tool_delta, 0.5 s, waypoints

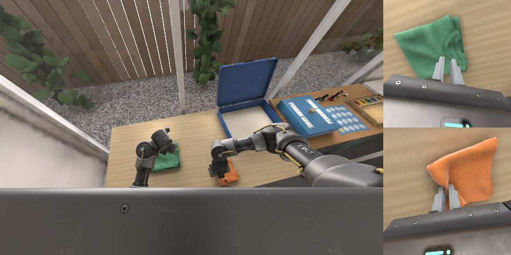R 167 812 176, 16 99 3, 96 -17 23, 10. L -139 722 288, -3 99 14, 95 7 -30, 14. Base. Head 0 58. Camera 839, 0 85 53, 100 0 0

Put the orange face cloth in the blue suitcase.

R525591363519504464495 L500500500 B500500500
